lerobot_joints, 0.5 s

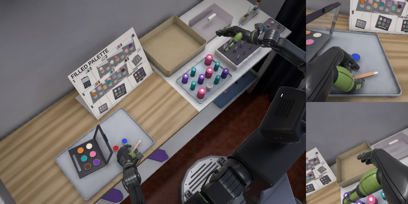R joints 17 70 2 119 -110 54 -95, 504 -305 295, 41 75 -52, 86 -51 -7, 96, tips 15 -12 123, 21 106 124, 4 106 125, -13 107 122, -28 104 102. L joints 14 78 -45 104 82 -9 43, 457 324 22, 19 -66 -72, -96 -27 0, 13, tips 15 -27 124, 15 -66 125, 6 -43 75, -10 -40 66, -22 -39 59. Torso joints 384. Base. Camera 72 558 1378, 33 -32 -89, -67 -74 1
{"right_j1.pos": 16.8, "right_j2.pos": 70.2, "right_j3.pos": 2.0, "right_j4.pos": 119.0, "right_j5.pos": -110.0, "right_j6.pos": 53.9, "right_j7.pos": -95.1, "right_grip.pos": 100, "right_thumb_x.pos": 14.9, "right_thumb_y.pos": -12.0, "right_thumb_z.pos": 123.1, "right_index_x.pos": 21.1, "right_index_y.pos": 105.6, "right_index_z.pos": 124.2, "right_middle_x.pos": 3.9, "right_middle_y.pos": 106.3, "right_middle_z.pos": 125.3, "right_ring_x.pos": -12.6, "right_ring_y.pos": 106.7, "right_ring_z.pos": 121.6, "right_little_x.pos": -28.2, "right_little_y.pos": 104.4, "right_little_z.pos": 102.2, "left_j1.pos": 13.6, "left_j2.pos": 78.0, "left_j3.pos": -44.7, "left_j4.pos": 103.5, "left_j5.pos": 82.5, "left_j6.pos": -9.3, "left_j7.pos": 43.3, "left_grip.pos": 14, "left_thumb_x.pos": 14.7, "left_thumb_y.pos": -26.7, "left_thumb_z.pos": 124.4, "left_index_x.pos": 15.3, "left_index_y.pos": -66.1, "left_index_z.pos": 125.4, "left_middle_x.pos": 6.2, "left_middle_y.pos": -43.5, "left_middle_z.pos": 74.6, "left_ring_x.pos": -10.3, "left_ring_y.pos": -40.0, "left_ring_z.pos": 65.9, "left_little_x.pos": -21.6, "left_little_y.pos": -38.8, "left_little_z.pos": 59.3, "t1.pos": 384.3, "forward.pos": 0.0, "left.pos": 0.0, "turn_left.pos": 0.0}

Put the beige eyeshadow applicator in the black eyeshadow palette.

{"right_j1.pos": 16.9, "right_j2.pos": 70.2, "right_j3.pos": 1.9, "right_j4.pos": 119.0, "right_j5.pos": -110.0, "right_j6.pos": 53.9, "right_j7.pos": -95.2, "right_grip.pos": 100, "right_thumb_x.pos": 14.9, "right_thumb_y.pos": -12.0, "right_thumb_z.pos": 123.1, "right_index_x.pos": 21.1, "right_index_y.pos": 105.6, "right_index_z.pos": 124.3, "right_middle_x.pos": 3.9, "right_middle_y.pos": 106.3, "right_middle_z.pos": 125.3, "right_ring_x.pos": -12.6, "right_ring_y.pos": 106.7, "right_ring_z.pos": 121.6, "right_little_x.pos": -28.2, "right_little_y.pos": 104.3, "right_little_z.pos": 102.2, "left_j1.pos": 13.6, "left_j2.pos": 77.4, "left_j3.pos": -44.9, "left_j4.pos": 103.0, "left_j5.pos": 82.8, "left_j6.pos": -9.2, "left_j7.pos": 42.6, "left_grip.pos": 13, "left_thumb_x.pos": 14.7, "left_thumb_y.pos": -26.8, "left_thumb_z.pos": 124.4, "left_index_x.pos": 15.2, "left_index_y.pos": -66.2, "left_index_z.pos": 125.4, "left_middle_x.pos": 6.1, "left_middle_y.pos": -43.5, "left_middle_z.pos": 74.7, "left_ring_x.pos": -10.4, "left_ring_y.pos": -40.0, "left_ring_z.pos": 66.1, "left_little_x.pos": -21.3, "left_little_y.pos": -38.8, "left_little_z.pos": 59.2, "t1.pos": 384.3, "forward.pos": 0.0, "left.pos": 0.0, "turn_left.pos": 0.0}
